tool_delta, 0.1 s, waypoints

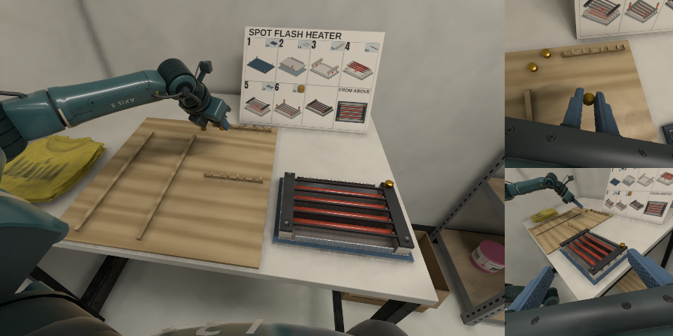R 395 276 179, -70 31 65, 68 0 73, 110. L -84 374 578, 31 81 49, 85 -1 -52, 17. Base. Camera 472, 0 68 73, 100 0 0

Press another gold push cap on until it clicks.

R500500500 L490583494489500516483 B500500500
